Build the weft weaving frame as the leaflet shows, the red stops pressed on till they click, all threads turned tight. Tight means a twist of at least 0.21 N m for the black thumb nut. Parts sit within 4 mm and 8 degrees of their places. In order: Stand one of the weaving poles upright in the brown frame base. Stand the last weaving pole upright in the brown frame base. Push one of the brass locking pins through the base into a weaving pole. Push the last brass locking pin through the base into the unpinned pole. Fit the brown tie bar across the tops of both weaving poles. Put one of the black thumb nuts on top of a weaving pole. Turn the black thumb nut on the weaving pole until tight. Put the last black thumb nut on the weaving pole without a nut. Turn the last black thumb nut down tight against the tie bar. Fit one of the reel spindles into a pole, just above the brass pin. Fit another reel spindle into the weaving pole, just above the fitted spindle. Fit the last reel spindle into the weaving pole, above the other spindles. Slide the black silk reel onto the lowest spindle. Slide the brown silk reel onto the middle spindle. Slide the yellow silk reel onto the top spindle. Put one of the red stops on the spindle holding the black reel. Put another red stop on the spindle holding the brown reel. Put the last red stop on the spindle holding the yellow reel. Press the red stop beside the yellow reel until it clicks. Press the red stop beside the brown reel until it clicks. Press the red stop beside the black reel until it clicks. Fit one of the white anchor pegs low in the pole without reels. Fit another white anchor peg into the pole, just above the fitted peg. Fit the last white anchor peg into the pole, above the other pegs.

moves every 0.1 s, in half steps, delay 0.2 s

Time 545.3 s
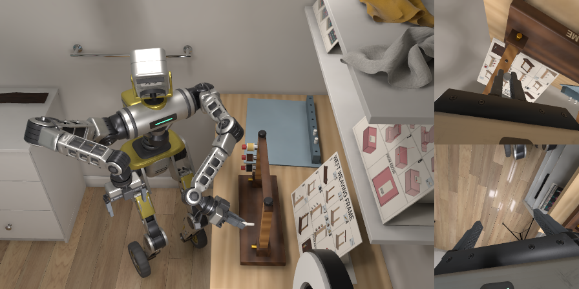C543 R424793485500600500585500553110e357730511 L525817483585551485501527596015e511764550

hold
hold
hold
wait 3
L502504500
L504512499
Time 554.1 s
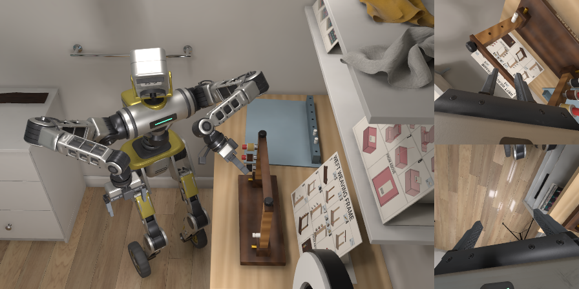C543 R424793485500600500585500553110e357730511 L526771516566568468479557579036e538730590

L526456582478484521500
L539482590476480520500
L548500598476478522500
L553510601478478523500
L555512601478476523500
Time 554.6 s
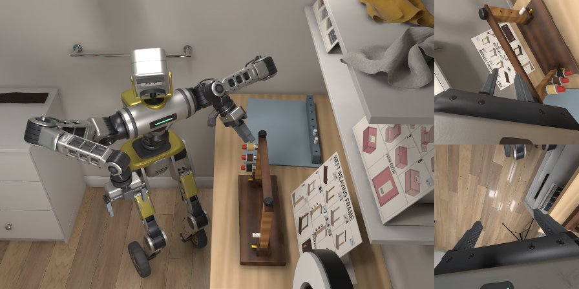C543 R424793485500600500585500553110e357730511 L533759538558572460459567561036e549735616

L553514601478476523500
L554516599478476523500
L559526592478474523500
L563536582478474523500
L567550573480474521500
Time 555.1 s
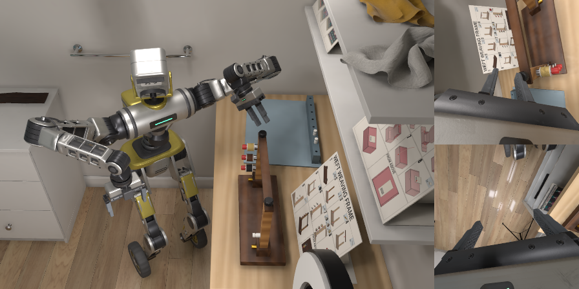C543 R424793485500600500585500553110e357730511 L545762563552573456436567537036e554752641

L570560565482472521500
L573566559482472521500e454596567
L576568556482472519500
L574568555482472519500
L573570557482472521500
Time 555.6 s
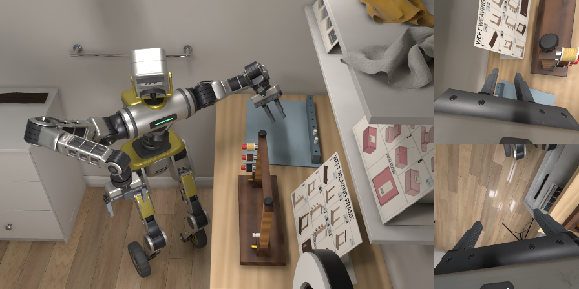C543 R424793485500600500585500553110e357730511 L566778585548575454416555502036e542785667

L573570557480472521500e443556535
L574568555480472519500e451548524
L574568555482472519500e461538515
L574568555482474519500e470530509
L576568556480474519500e477524504
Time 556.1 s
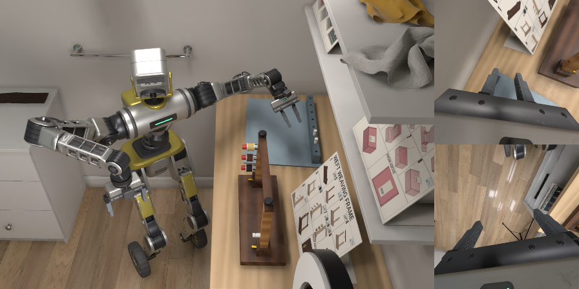C543 R424793485500600500585500553110e357730511 L586798601546575452411535470036e528799676

L574568555480472519500e486520500
L572568553482472519500e495516495
L568568551482474519500e503512492
L558564543485478516500e506510491
L543556532490484510500e506508491
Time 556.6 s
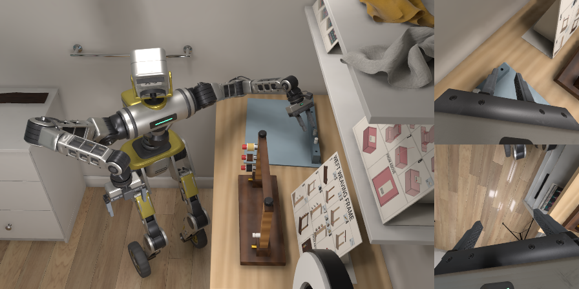C543 R424793485500600500585500553110e357730511 L604815615544575450417513446036e524804676

L527540519493490505500
L513524508
L504512503500498502500
hold
hold
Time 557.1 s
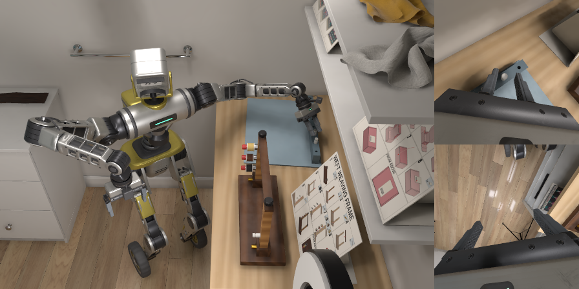C543 R424793485500600500585500553110e357730511 L615829623543574449424500435036e525806674

hold
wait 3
L502504498
L503512496
L503524496
L503532496
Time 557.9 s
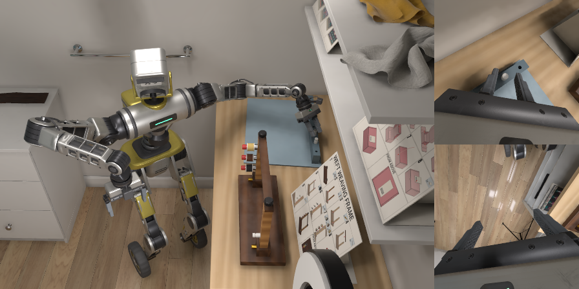C543 R424793485500600500585500553110e357730511 L615830622543575449424500435036e525806674

L505536495e497514493
L505534495498500498500e497516491
L503526494e497510495
L501516496e500504498
Le502502498
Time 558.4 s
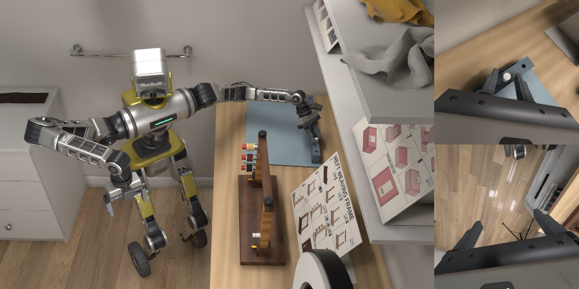C543 R424793485500600500585500553110e357730511 L616839621544574449424500435036e525808673

hold
hold
hold
L500500500500500500464
hold
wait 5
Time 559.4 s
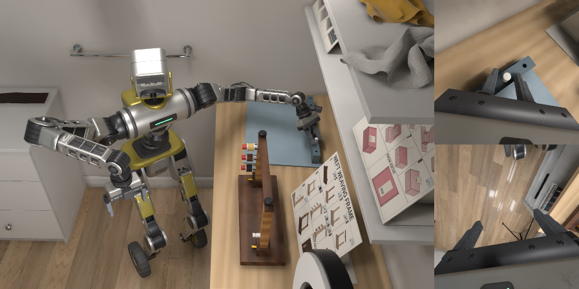C543 R424793485500600500585500553110e357730511 L616840621544574449424500435027e525809673

hold
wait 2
L500492500
L500480500
L500462500
L500446500e510486502
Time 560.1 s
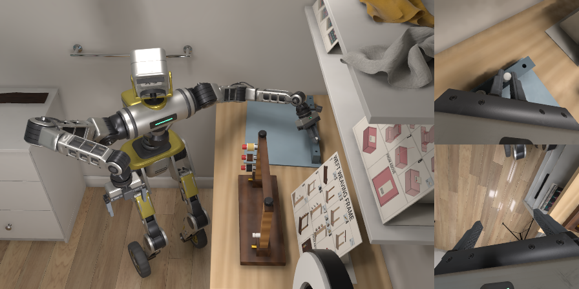C543 R424793485500600500585500553110e357730511 L616838621544574449424500435015e525808673

L496432497502502500500e512484500
L493424491502504498500e514480500
L481424478505510495500e512480502
L468426464508516491500e510480504
L454428449512522488500e512480502
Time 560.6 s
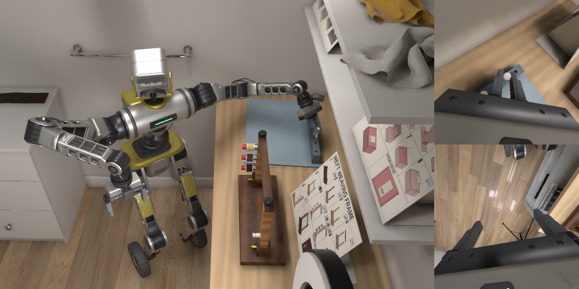C543 R424793485500600500585500553110e357730511 L614819618543574449422503438015e528803674

L444430439515528484500e514480498
L439430432515532484500e519476495
L437432432515532484500e526470490
L437434432517532485500e533466483
L437432432517532483500e538462478
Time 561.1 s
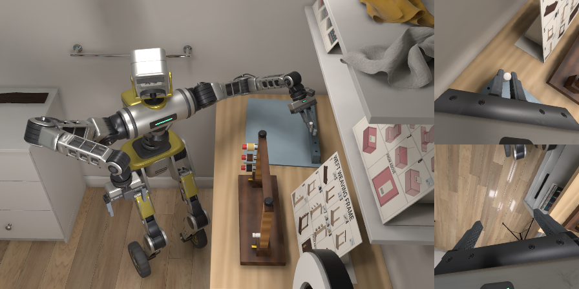C543 R424793485500600500585500553110e357730511 L599800602541575448410522462015e533796673

L439430432515530482500e541454475
L439432432515530484500e542446471
L437432432515532484500e543440463
L437432432515532484500
L435440430513528482500
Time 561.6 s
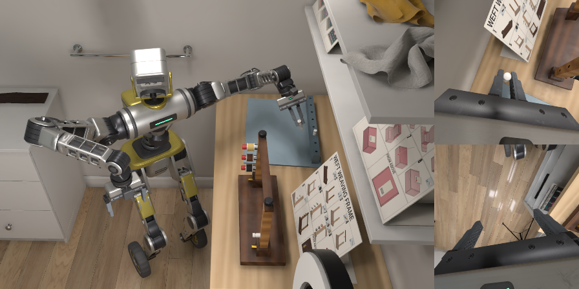C543 R424793485500600500585500553110e357730511 L582781583538577449409541494015e544783665

L432452427511526482500
L428468426507524481500
L424480424505520481500
L422488421503518480500
L421494419501516480500e511432439
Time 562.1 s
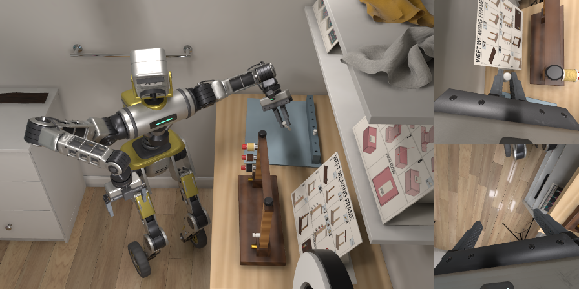C543 R424793485500600500585500553110e357730511 L562769562539576448419555520015e553765651

L419496419500516478500
L418494421500516478500
L416498420501516480500
L419498419501516480500e484432404
L427504420502516478500e474438402
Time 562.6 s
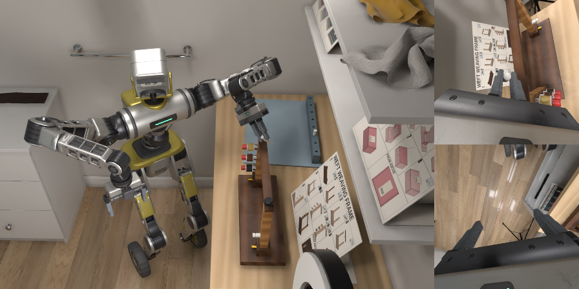C543 R424793485500600500585500553110e357730511 L540768540546568443436570532015e554745629

L436514422504516476500e469450401
L454532425511514473500
L472546426515512472500
L486560427517510471500
L494568430520510467500
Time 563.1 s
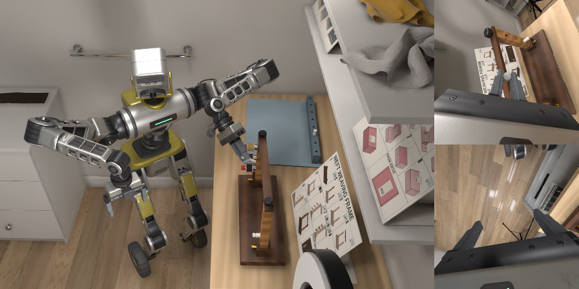C543 R424793485500600500585500553110e357730511 L525774518554561442459579546015e546733601

L496570430520508467500
L498570429520508467500
L500570431520508467500
L502566433520508469500
L508554443516508476500
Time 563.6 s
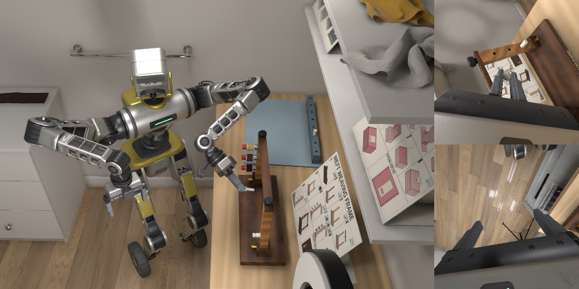C543 R424793485500600500585500553110e357730511 L524794498567553449488576564015e534738575

L514542456511506482500
L517528473506502489500
L515514486503500494500e493506493
L509504495e496498499
hold
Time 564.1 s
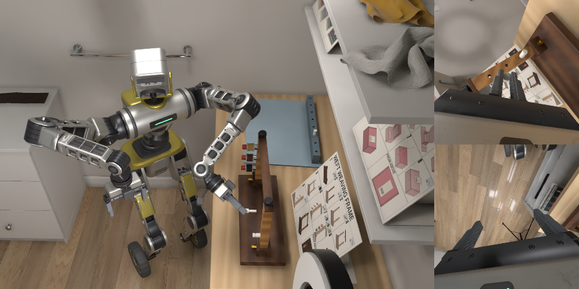C543 R424793485500600500585500553110e357730511 L527804487573548451502570571015e527745564

L502500500
hold
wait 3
L501504496
L501508492
L502516486
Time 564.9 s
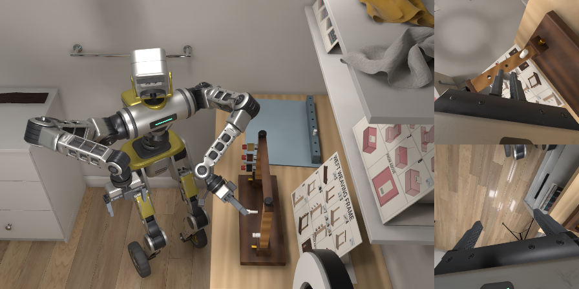C543 R424793485500600500585500553110e357730511 L527804487573548451502570571015e526745564

L503522480500502500500
L504526476
L504526476500502502500
L505522481
L507516485
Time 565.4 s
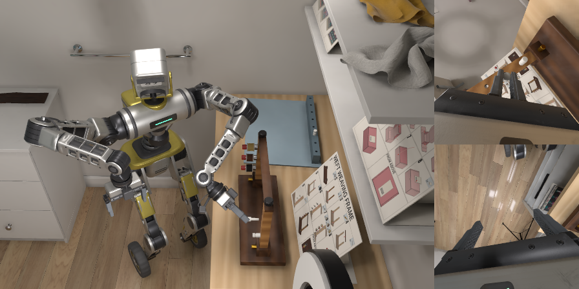C543 R424793485500600500585500553110e357730511 L528810481572548451502570571015e525750561

L505510493
L503502496
hold
L500500500
hold
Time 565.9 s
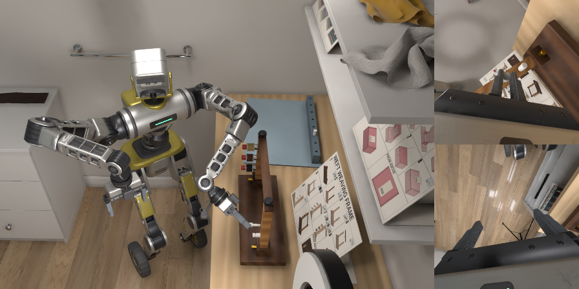C543 R424793485500600500585500553110e357730511 L529813479572548450502570571015e525752560

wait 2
L502500500
L504500501
L506500499
L508498499
L508500501
L508500501
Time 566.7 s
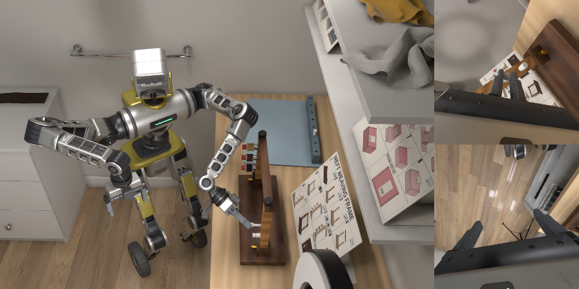C543 R424793485500600500585500553110e357730511 L531812479572548450502570571015e525752560

L510500500
L510500500
L510500500
L510500500
L510500500
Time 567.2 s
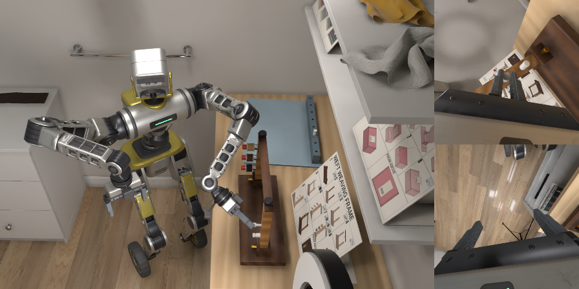C543 R424793485500600500585500553110e357730511 L533812479572548450502570571015e527752561

L510500500
L510500500
L510500500
L510500500
L510500500
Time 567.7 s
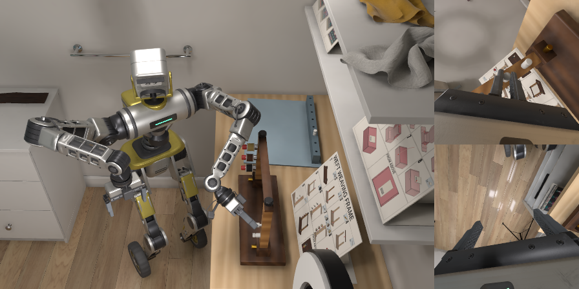C543 R424793485500600500585500553110e357730511 L536812479572548450502570571015e528752562

L510500500
L508500501
L506500501
hold
L500500500
hold
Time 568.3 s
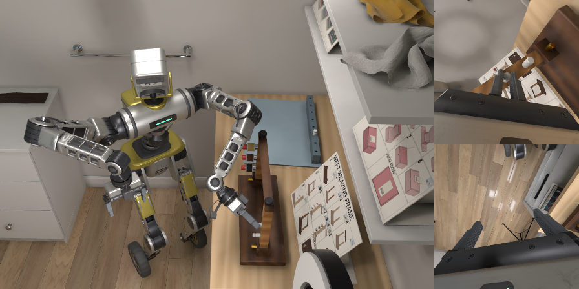C543 R424793485500600500585500553110e357730511 L538812479572548450502570571015e529752563

hold
hold
L502500500
hold
L502500500500500500521
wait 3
L496500501
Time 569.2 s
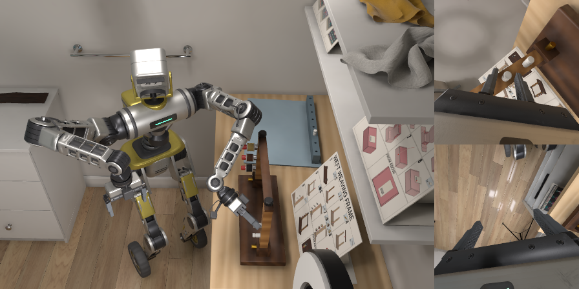C543 R424793485500600500585500553110e357730511 L538812479572548450502570571036e529752563

L491498503
L481496503
L468492507
L459486513500498502500
L460472519497492506500
L471454527496486511500
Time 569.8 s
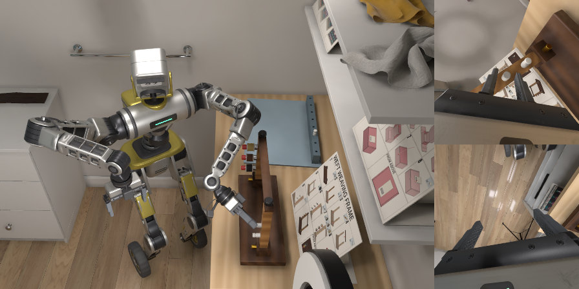C543 R424793485500600500585500553110e357730511 L533811480572548450502570571036e527750562

L488434534495478519500
L505420539492472525500
L515410543491470527500
L521406544491468529500
L523406545491466529500
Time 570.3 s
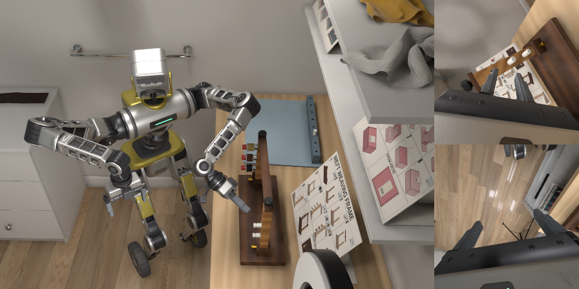C543 R424793485500600500585500553110e357730511 L528794489572557460477573565036e529741569

L526414547489466529500
L538430551485466526500
L552446554482466521500
L561462557478464519500
L569472561477464516500
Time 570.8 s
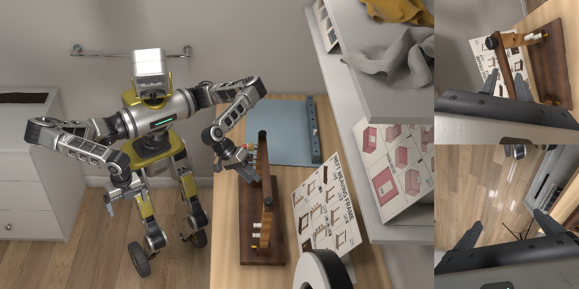C543 R424793485500600500585500553110e357730511 L536772503565572474441569543036e536734582

L572478563477466516500e539500570
L572480563477466516500
L573478561477464514500
L573482561477464514500
L572494563477464514500
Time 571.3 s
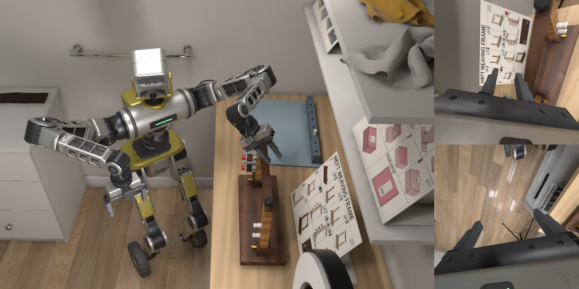C543 R424793485500600500585500553110e357730511 L555764520561576478422563504036e547735601

L568514565477466514500
L564540564478466512500
L560566565480466511500
L557586567482466511500
L555596568481466513500e518558572
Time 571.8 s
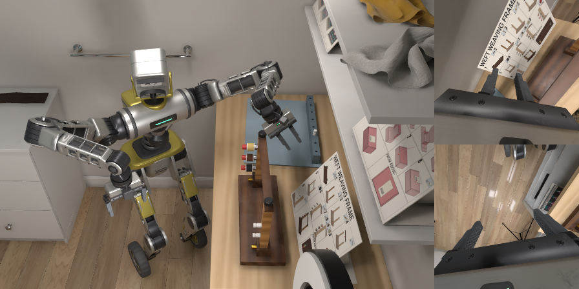C543 R424793485500600500585500553110e357730511 L574769538558579481420549464036e555745619

L553600568481466513500e510556571
L551600566482466511500
L553602566480466511500
L553600568480464513500
L553600568481466513500
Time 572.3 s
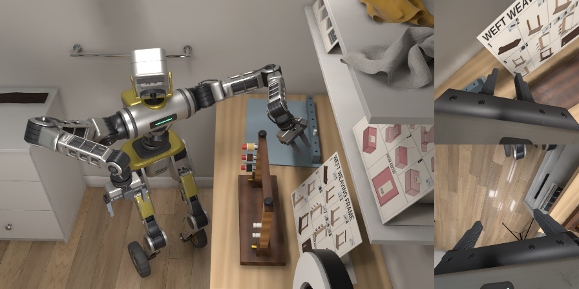C543 R424793485500600500585500553110e357730511 L588796557554582484433531432036e557762639

L553600568482466511500
L553600566482466511500
L552598564482468511500
L547592557484472509500
L542584548487478506500
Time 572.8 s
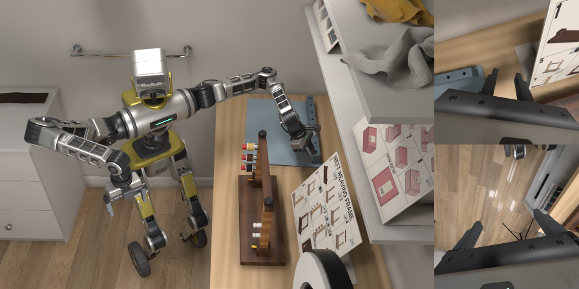C543 R424793485500600500585500553110e357730511 L603824576550586486457510410036e553773653

L535578534491486505500
L528568523495492503500
L520556512
L515544507
L510530504
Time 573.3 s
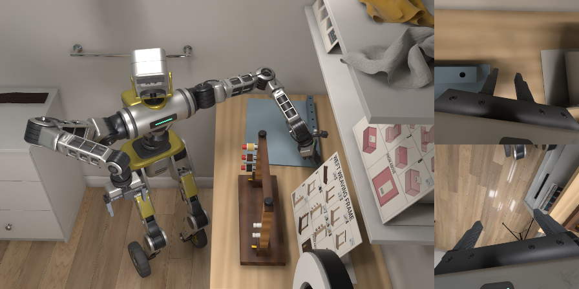C543 R424793485500600500585500553110e357730511 L613845586547587486472499404036e553775653

L506518503
hold
L500502500
hold
hold
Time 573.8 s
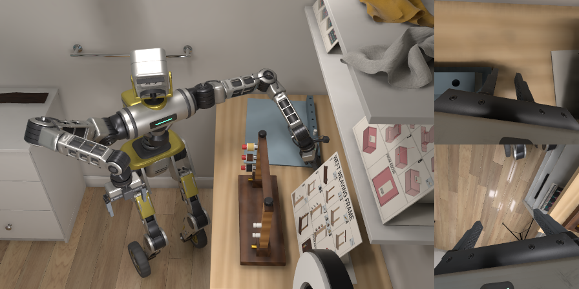C543 R424793485500600500585500553110e357730511 L615851587548587486472500404036e554775651

hold
L500500502
L501500504
L504498511
L505498515
L505500519
L506500521
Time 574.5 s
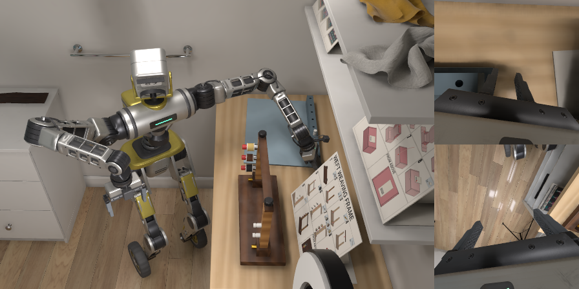C543 R424793485500600500585500553110e357730511 L616851589547587486472500404036e553775653

L508500524
L508500526
L508500526
L508498526
L506498521
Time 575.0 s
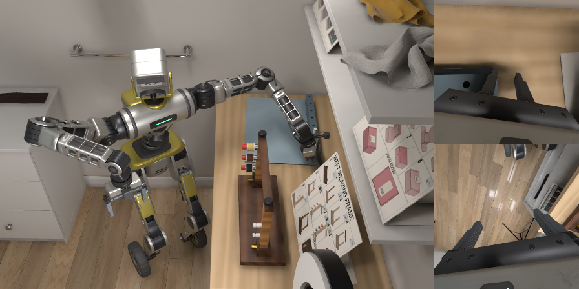C543 R424793485500600500585500553110e357730511 L617851595547587486472500404036e551776656

L505498517
L504500513
hold
L499500504
hold
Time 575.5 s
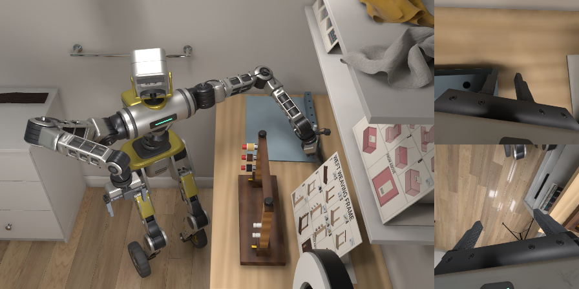C543 R424793485500600500585500553110e357730511 L619851599548587486472500404036e550776658

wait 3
L498496502
L496488501
L492476499
L488464498
L489454506498498498500
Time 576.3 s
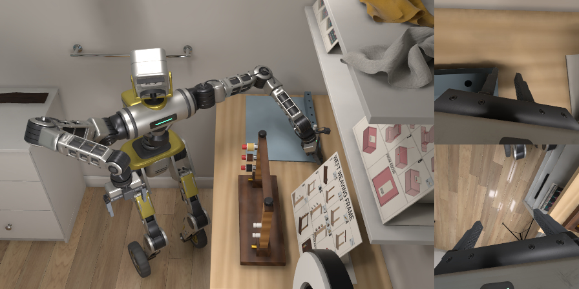C543 R424793485500600500585500553110e357730511 L618848600548587486472500404036e549776660

L494448521499494496500
L501446541499492496500e471516536
L506448558499488494500e464522542
L509454575497486491500
L509460587498486489500
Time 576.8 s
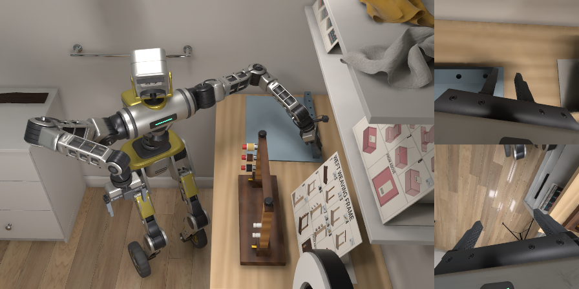C543 R424793485500600500585500553110e357730511 L616836606551585487477499403036e544778667

L506466592498486487500
L504474594498486487500
L502484594500488488500e444520539
L501494587500488488500e447518533
L500506571500490490500e457514525
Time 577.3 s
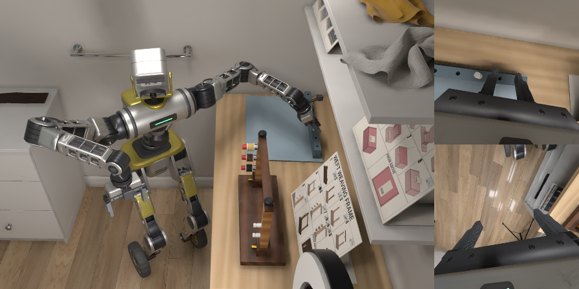C543 R424793485500600500585500553110e357730511 L618826631561579493490499401036e530783679

L499514551499494494500e469508517
L501516531501496496500e483510507
L502514514e493504503
L501510504
hold
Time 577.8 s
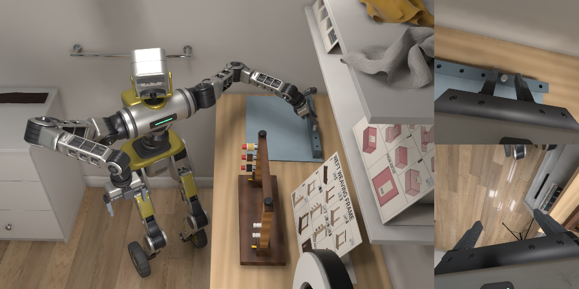C543 R424793485500600500585500553110e357730511 L617828646567574497496500400036e520786685

hold
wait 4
L500504500
L502512498
L504524499
L507532497498500500500
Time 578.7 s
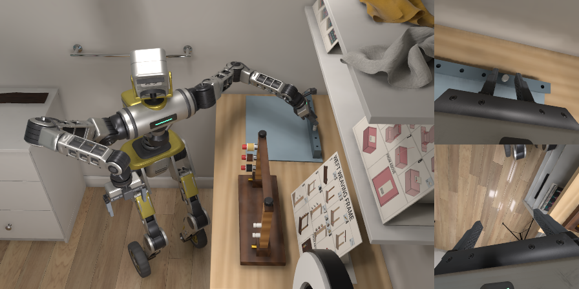C543 R424793485500600500585500553110e357730511 L618830646567574498496500400036e520786685

L507536497
L507534497
L505526497
L502516498
hold
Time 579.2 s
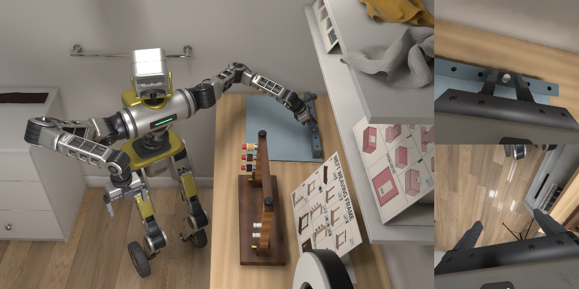C543 R424793485500600500585500553110e357730511 L619839645567574497496499400036e522787684

L500502500
hold
hold
L500500500500500500464
hold
hold
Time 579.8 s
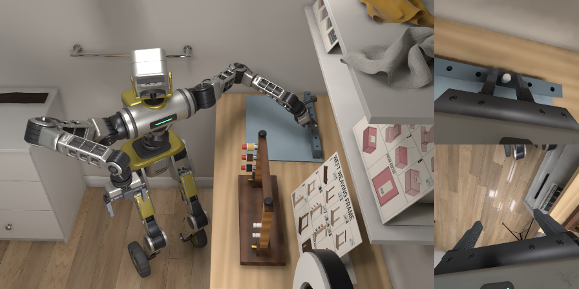C543 R424793485500600500585500553110e357730511 L620840645567574497496499400033e522787684

hold
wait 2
L500492500
L500480500e496504501
L500462500
L500446500
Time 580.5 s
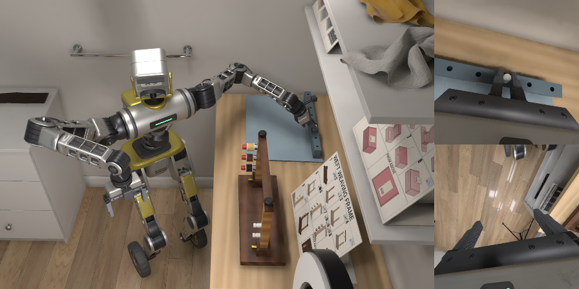C543 R424793485500600500585500553110e357730511 L620839645567574497496500400015e522788684

L497434495502502500500
L493426484502506498500
L486428463505512497500e502494500
L476432441507520495500e504496499
L464436417512530492500e511492494
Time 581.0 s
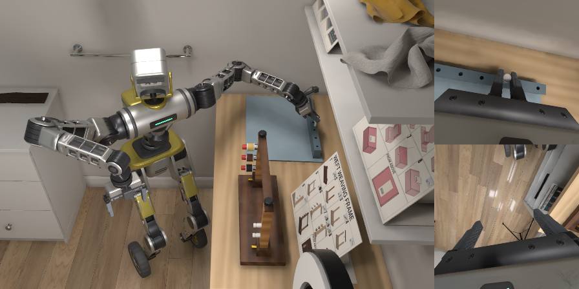C543 R424793485500600500585500553110e357730511 L618822643567574496493501400015e521785685

L455440399514538490500e516490493
L452442390514542490500e525490486
L451444388514542490500
L449444387514542488500
L449444387516542489500
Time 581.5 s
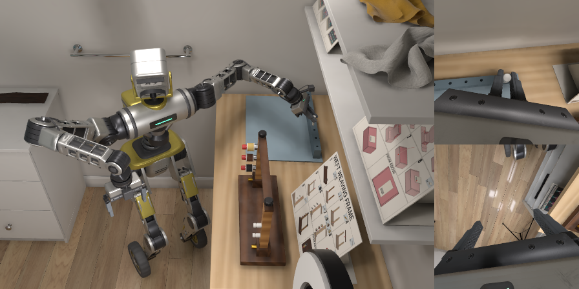C543 R424793485500600500585500553110e357730511 L607805617570569482462514409015e527782682

L449444387516542491500
L449444387514542490500
L447444387514542488500
L446446389514540488500
L446448393516540489500
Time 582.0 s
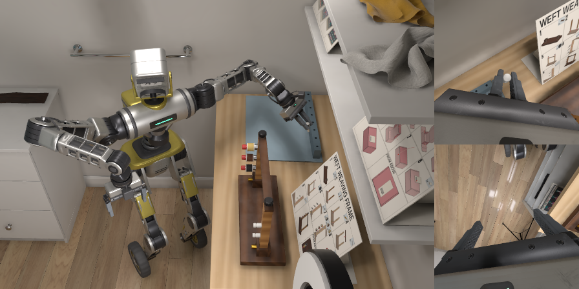C543 R424793485500600500585500553110e357730511 L595791588567567466435530431015e539777673

L445452397519538487500
L442458405521536483500
L438464412524534480500e535464407
L437468418525530476500
L437470420525528474500
